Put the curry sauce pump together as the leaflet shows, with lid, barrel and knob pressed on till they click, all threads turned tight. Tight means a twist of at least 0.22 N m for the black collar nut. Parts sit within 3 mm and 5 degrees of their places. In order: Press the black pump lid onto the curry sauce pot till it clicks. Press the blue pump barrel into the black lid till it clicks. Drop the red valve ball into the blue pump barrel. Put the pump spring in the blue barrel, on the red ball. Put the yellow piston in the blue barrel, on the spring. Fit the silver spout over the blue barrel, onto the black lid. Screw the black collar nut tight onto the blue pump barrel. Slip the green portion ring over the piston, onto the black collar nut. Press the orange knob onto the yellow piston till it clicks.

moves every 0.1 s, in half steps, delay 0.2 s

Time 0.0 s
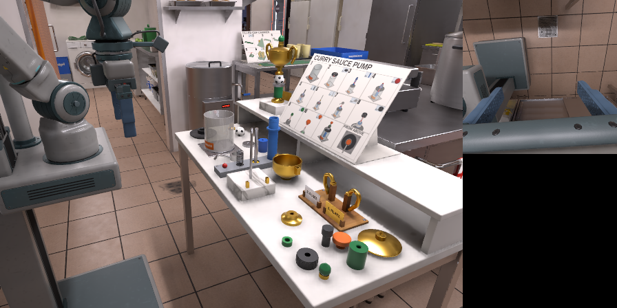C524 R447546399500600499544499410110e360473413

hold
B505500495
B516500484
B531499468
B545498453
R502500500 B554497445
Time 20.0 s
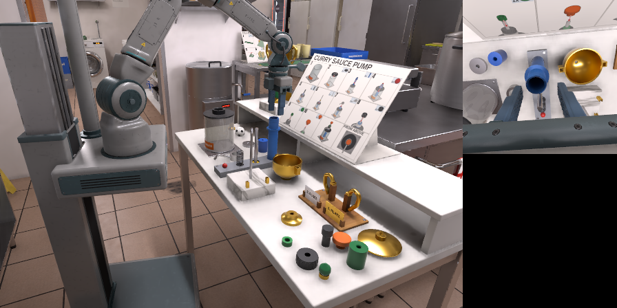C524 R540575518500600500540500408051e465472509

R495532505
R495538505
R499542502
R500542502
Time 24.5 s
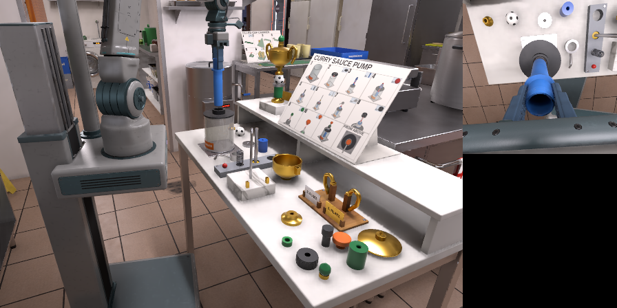C524 R488542559500600500540500408035e431458497

R500520500
R500526500
R500540500
R500556498
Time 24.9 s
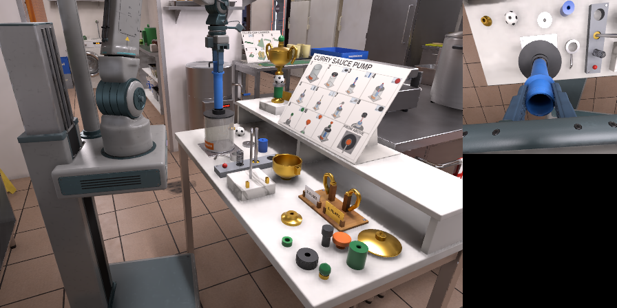C524 R489547559500600500540500408035e431458499

R502570500
R500576500e507512539
R500580500
R500578500
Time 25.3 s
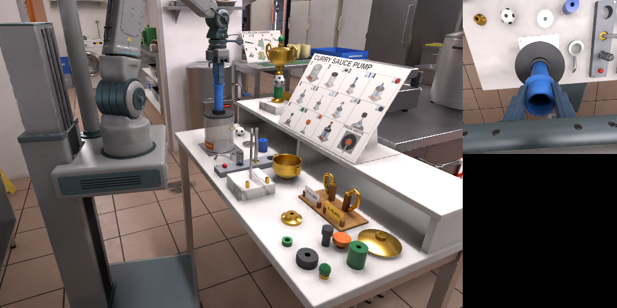C524 R489561559500600500540500408035e433460505

R501572498
R500564498
R498546499
R500532500
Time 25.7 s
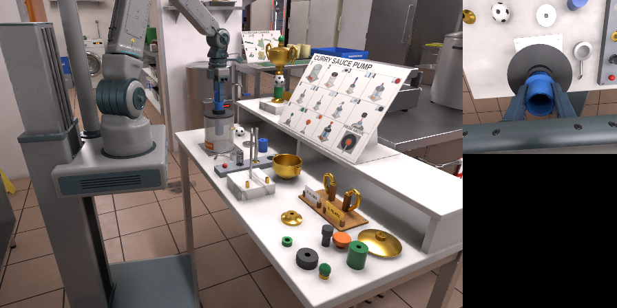C524 R489577558500600500540500408035e437464513

R500524500
R500522500
R500528500
R500536500
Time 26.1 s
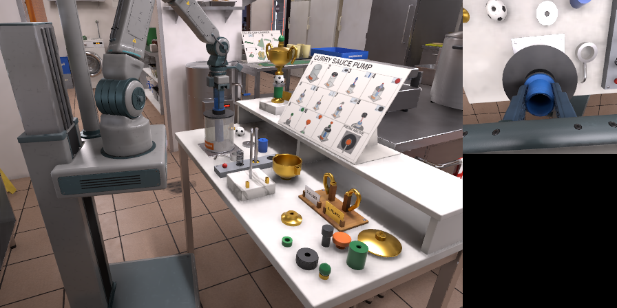C524 R488581559500600500540500408035e438465516

hold
R500534498
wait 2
R500516500
R500500500
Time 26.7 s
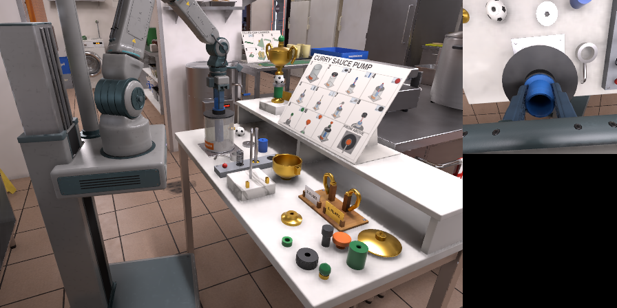C524 R489582559500600500540500408036e438466516

R500496498
hold
hold
R500496498500500500513
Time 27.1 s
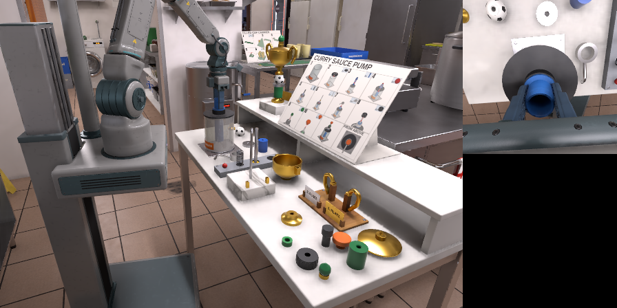C524 R489582559500600500540500408035e438465515

hold
hold
R500498500
R500492502
